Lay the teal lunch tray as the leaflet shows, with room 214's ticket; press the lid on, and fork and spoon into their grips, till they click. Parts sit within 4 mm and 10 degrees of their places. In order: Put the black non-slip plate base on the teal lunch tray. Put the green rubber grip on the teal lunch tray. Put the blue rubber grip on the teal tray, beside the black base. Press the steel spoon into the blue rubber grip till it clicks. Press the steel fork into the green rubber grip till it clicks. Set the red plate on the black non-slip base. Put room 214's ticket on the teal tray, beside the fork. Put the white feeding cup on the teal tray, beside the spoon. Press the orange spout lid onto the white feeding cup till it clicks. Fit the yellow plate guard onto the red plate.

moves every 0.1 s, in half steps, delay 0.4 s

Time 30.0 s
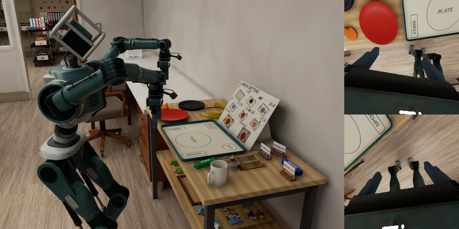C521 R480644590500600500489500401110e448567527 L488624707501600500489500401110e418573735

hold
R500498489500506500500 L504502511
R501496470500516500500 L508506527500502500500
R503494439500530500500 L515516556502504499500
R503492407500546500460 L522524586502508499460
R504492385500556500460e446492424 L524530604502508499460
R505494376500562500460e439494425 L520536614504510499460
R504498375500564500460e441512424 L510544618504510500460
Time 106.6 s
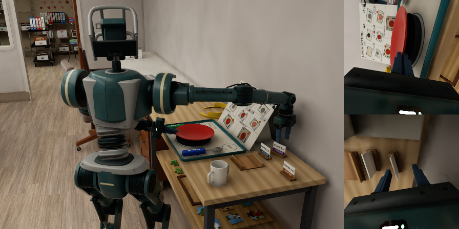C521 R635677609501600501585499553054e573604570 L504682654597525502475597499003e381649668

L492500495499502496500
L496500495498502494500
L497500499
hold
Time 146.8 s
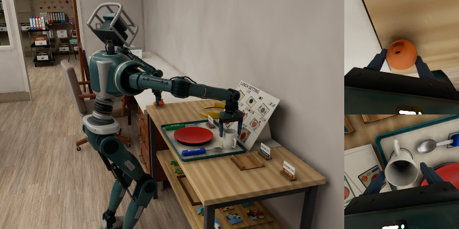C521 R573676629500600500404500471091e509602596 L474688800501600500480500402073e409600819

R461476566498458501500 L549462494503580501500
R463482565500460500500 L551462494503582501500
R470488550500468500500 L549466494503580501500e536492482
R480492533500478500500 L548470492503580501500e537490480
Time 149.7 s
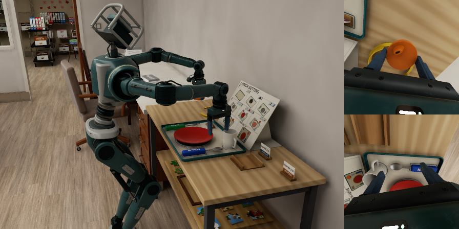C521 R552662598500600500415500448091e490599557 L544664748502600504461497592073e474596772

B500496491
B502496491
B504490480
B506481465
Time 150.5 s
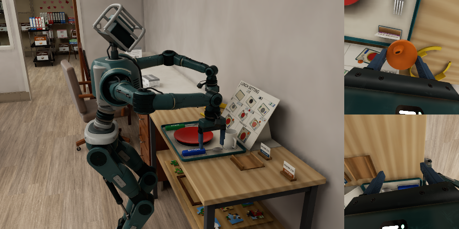C521 R540661561500600499407500464091e472598532 L559664710503600503478498597073e495596746

B509468440
B508470445
B507476455
B506482466
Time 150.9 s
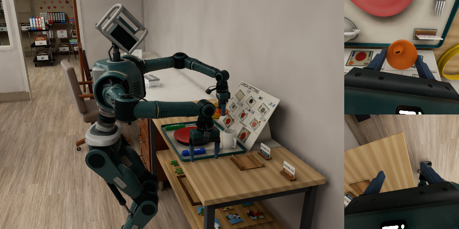C521 R528661530500600500402500480091e456598513 L571664674504600503494497600073e513596720

B504490480
B501496492
hold
L499500503500500500490
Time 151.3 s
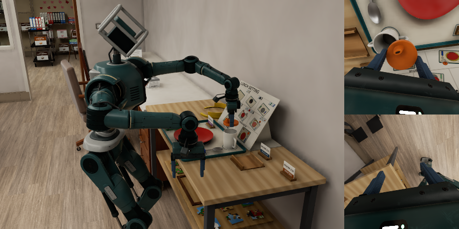C521 R510662501500600500400500496091e436599496 L576664636504600503510497599073e527596691

L500500500500502500490
L499500498500502500490
L500500500500500500490
hold
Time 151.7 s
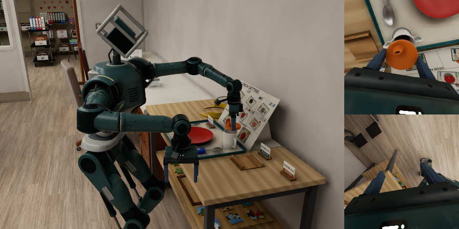C521 R505662495500600500400500500091e431599493 L577664628504600502514497599075e529596685

L500500500
hold
hold
hold
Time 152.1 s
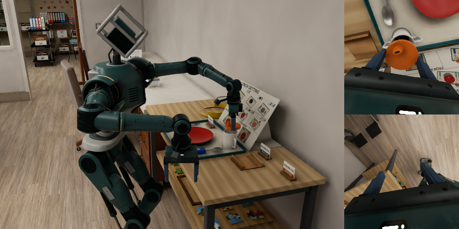C521 R505662496500600500400500500091e431599493 L576664628504600502515497599077e529596685

hold
L494508502499504503500
L491516504496510506500
L489522504494512507500
L488520502496510506500
L492512501497506503500
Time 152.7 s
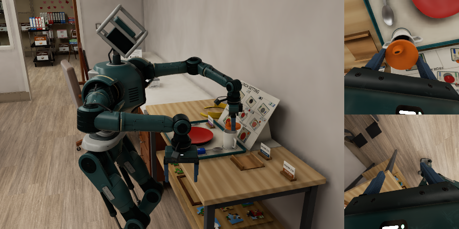C521 R505662495500600500400500500091e431598493 L576664628504600502515497599078e529596685

hold
hold
L500504500
L500510500
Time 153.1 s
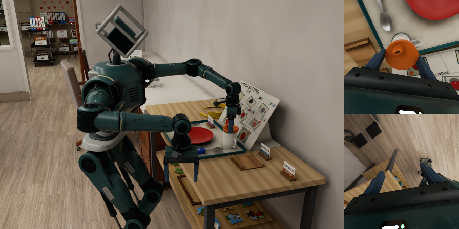C521 R505662495500600500400500500091e431598493 L574668628500600499523501597078e529599687

L498516501
L498518501
L500516500
L500510500
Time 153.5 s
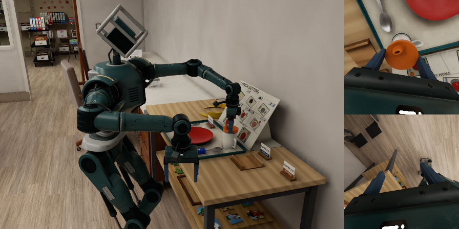C521 R505662495500600500400500500091e431598493 L574669628500600498523502597078e529599688

L500506500
hold
hold
L500510500
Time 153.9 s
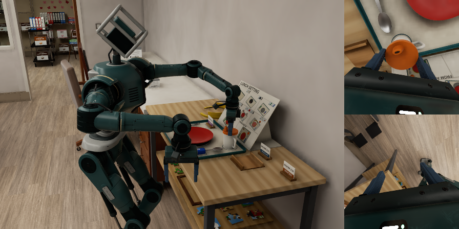C521 R505661495500600500400500500091e431598493 L574672628500600498523502597078e529601687

L500514500
L500520500
L498526501
L498528501
L500530500
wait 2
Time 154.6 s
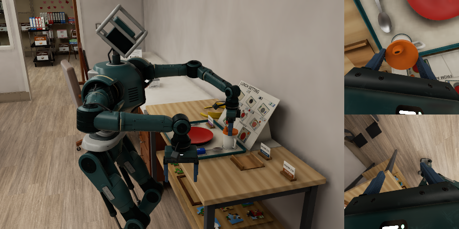C521 R505661495500600500400500500091e431598493 L574672628500600498523501597078e529601687

hold
L498524501
L498518501
L500508500
L500498500
L500492500
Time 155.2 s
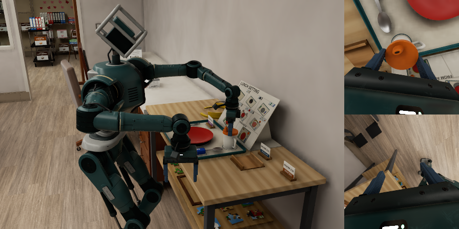C521 R505661495500600500400500500091e431598493 L574672628501600499523501597078e529602687

L500488500e498484501
L500488500e501490497
Le500498500
hold
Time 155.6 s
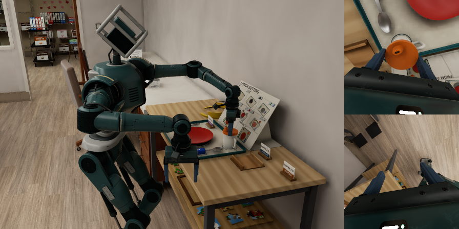C521 R505662495500600500400500500091e431599493 L574672628500600499523501597078e529601687

hold
hold
hold
L498500501
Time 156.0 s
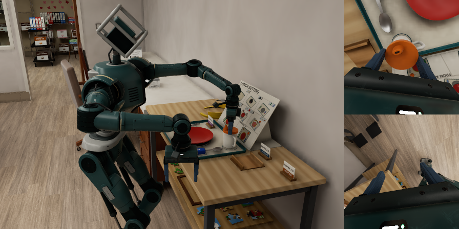C521 R505661495500600500400500500091e431598493 L574670628500600498523502597078e529600687

hold
hold
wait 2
L500504500
L502508499
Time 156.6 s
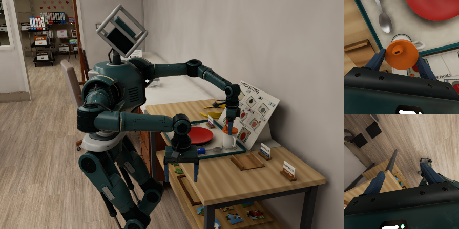C521 R505661495500600500400500500091e431598493 L574670628500600498523502597078e529600688

L502508499
L501506497
L500504500
L500502500
L500502500500500500520
hold
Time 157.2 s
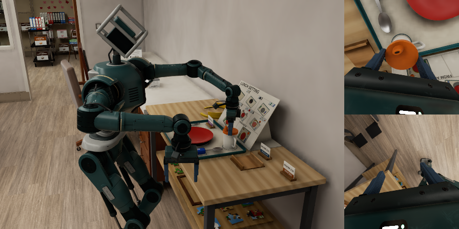C521 R505662495500600500400500500091e431598493 L574672628500600498523502597078e529601687

hold
hold
hold
hold
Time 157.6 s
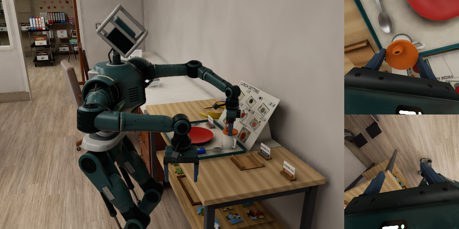C521 R505661495500600500400500500091e431598493 L574672628500600498523502597079e529601687

L501488504500498500500
L501474508500494500500
L498452524500480500500
L497438544500464500460e491460544
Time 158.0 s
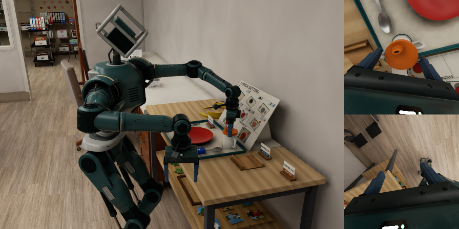C521 R505662495500600500400500500091e431598493 L574672628500600498523502597098e529601687

L497440565501446502460e486462559
L494458581501434502460e481470569
L493480590501426502460e477482575
L493492595501422502460e473492576
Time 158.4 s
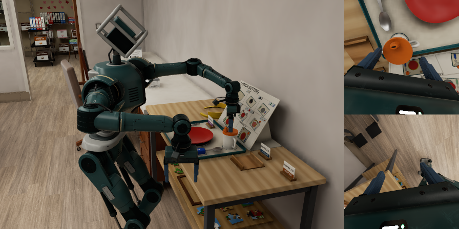C521 R505662495500600500400500500091e431598493 L574665632500600498512502599098e529598690

L494500592501422502460e471498571
L494502592500422500465e468496568
L493500595500422500500e466496564
L493500595501422502500
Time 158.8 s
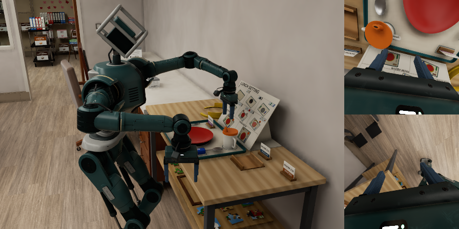C521 R505661495500600500400500500091e431598493 L572657650500600498462502593063e525591705

L495500594501422502500
L493500595501422502500
L493500595501422502500
L495500594500422500500e459500545
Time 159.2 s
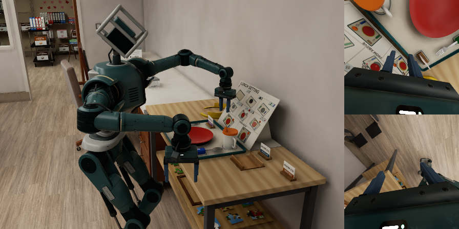C521 R505661495500600500400500500091e431599493 L571657670500600498417501556027e518591720

L495500594500420500500
L492500593501422502500
L492510593501424502500
L496520591503424501500
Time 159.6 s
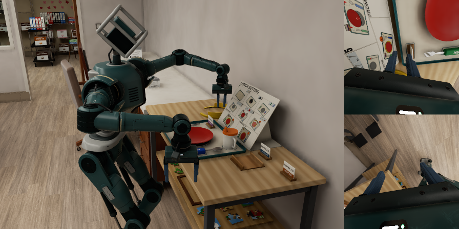C521 R505662495500600500400500500091e431599493 L569657690500600498400500501024e509593732

L493544590503424501500
L494564586500428500500
L494574581500432500500
L495574577500438500500e491512505
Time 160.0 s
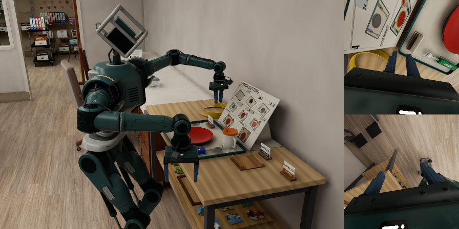C521 R505662495500600500400500500091e431598493 L568659711501600498417499445024e500594741

L495560560500452500500e499508503
L499536537500470500500
L497518516500486500500
L500506504
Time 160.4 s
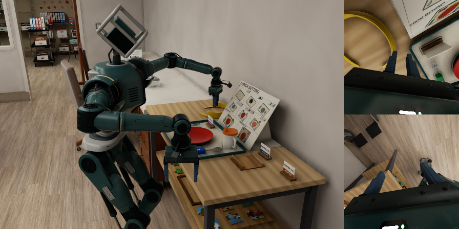C521 R505662495500600500400500500091e431598493 L567672729500600498457498410024e495600745

L500500500502500499500
hold
hold
L502508499
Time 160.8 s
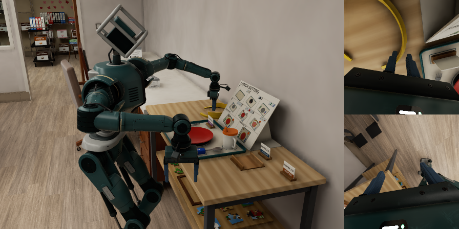C521 R505662495500600500400500500091e431598493 L566680736501600498476498403024e495601745

L504516499
L503526497501500502500
L503534497e514516492
L504536499
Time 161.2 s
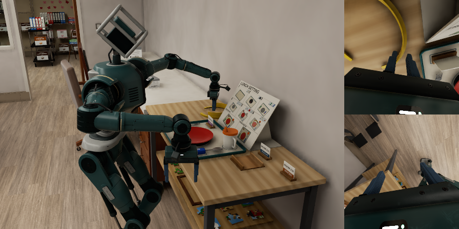C521 R505662495500600500400500500091e431598493 L566680736501600498476499403024e495601745

L502530499
L502518499
L500510500
L500504500
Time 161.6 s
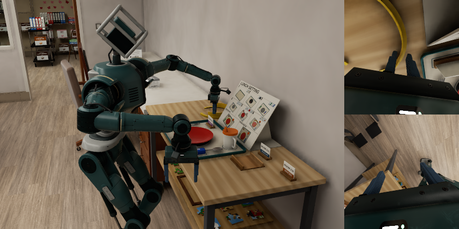C521 R505662495500600500400500500091e431599493 L567686736500600499476499403024e497603744

hold
hold
L500500500500500500476
hold
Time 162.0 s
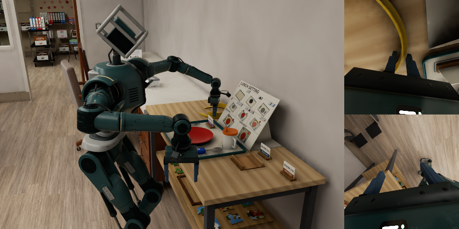C521 R505661495500600500400500500091e431599493 L567690736500600499476499403024e499605743

hold
hold
hold
hold
